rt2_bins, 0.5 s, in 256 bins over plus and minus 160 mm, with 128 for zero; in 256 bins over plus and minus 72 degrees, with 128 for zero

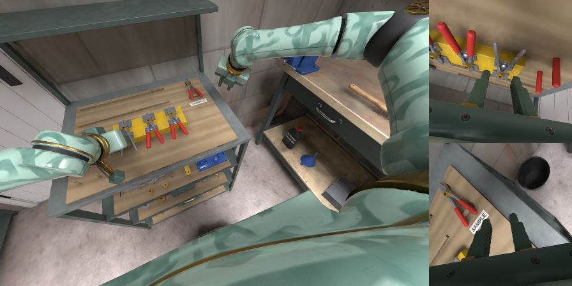R 630 -254 125, 50 3 -87, -52 -79 -33, 29. L 496 161 116, 67 -5 -74, -2 100 -9, 34. Base. Camera 156 -26 483, 52 -20 -83, -36 -93 0

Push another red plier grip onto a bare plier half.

0 128 128 128 128 128 128 188 141 159 133 126 162 135 177 128 128 128
